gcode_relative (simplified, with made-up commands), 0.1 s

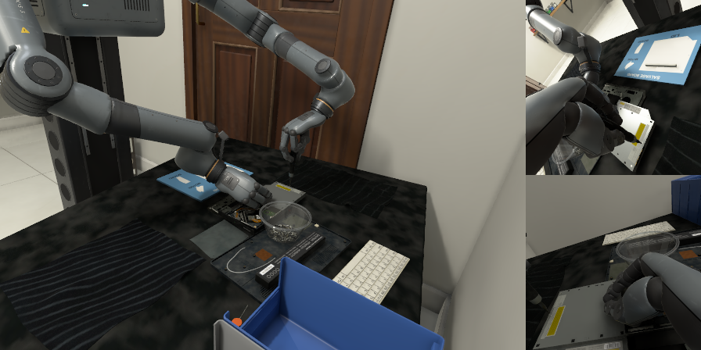R 470 158 533, 25 74 -63, 95 -32 1, 0, tips 17 43 122, 24 54 125, 6 44 71, -13 41 63. L 479 275 621, 3 -4 -100, 53 85 -2, 8, tips 17 -35 123, 25 -58 124, 6 -59 124, -14 -43 56. Base. Camera 883 -468 960, -50 74 -44, 81 59 7

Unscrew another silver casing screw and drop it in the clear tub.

T1 G91 G1 X0.0 Y0.0 Z0.0 A0.0 B0.0 C0.0 S0.2
T2 G91 G1 X-0.8 Y-0.5 Z0.0 A0.1 B0.0 C11.8 S0.0
